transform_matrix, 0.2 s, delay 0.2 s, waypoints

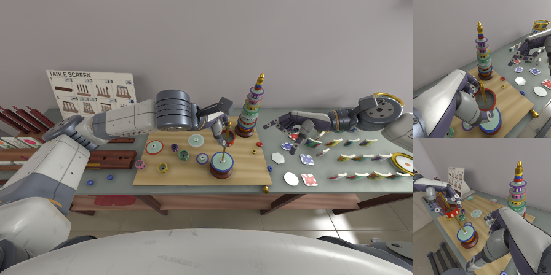R 405 -236 241, -35 66 -66, 89 46 -1, 72, tips 15 -12 123, 15 105 124, 7 44 75, -10 40 67, -21 39 60. L 408 -63 246, -14 -45 -88, -96 28 0, 32, tips 15 -14 124, 16 -76 126, 6 -45 63, -10 -43 56, -22 -42 51. Base. Head 0 52. Camera 125 0 600, 62 0 -79, 0 -100 0
right matrix: -0.305 0.886 -0.351 0.405 0.589 0.465 0.661 -0.236 0.748 -0.006 -0.663 0.241; gripper: 0.072; thumb: 0.015 -0.012 0.123; index: 0.015 0.105 0.124; middle: 0.007 0.044 0.075; ring: -0.010 0.040 0.067; little: -0.021 0.039 0.060
left matrix: -0.241 -0.961 -0.135 0.408 -0.847 0.277 -0.455 -0.063 0.475 0.005 -0.880 0.246; gripper: 0.032; thumb: 0.015 -0.014 0.124; index: 0.016 -0.076 0.126; middle: 0.006 -0.045 0.063; ring: -0.010 -0.043 0.056; little: -0.022 -0.042 0.051
base: 0.000 0.000 0.000
head: 0.002 0.908

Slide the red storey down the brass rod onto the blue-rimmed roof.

right matrix: -0.305 0.885 -0.351 0.404 0.589 0.465 0.661 -0.236 0.748 -0.005 -0.663 0.242; index: 0.015 0.106 0.124
left matrix: -0.244 -0.960 -0.138 0.408 -0.844 0.280 -0.456 -0.063 0.477 0.005 -0.879 0.146; gripper: 0.017; thumb: 0.017 -0.030 0.122; index: 0.017 -0.061 0.123; middle: 0.007 -0.044 0.064; ring: -0.010 -0.042 0.056; little: -0.021 -0.041 0.052
head: 0.003 0.908
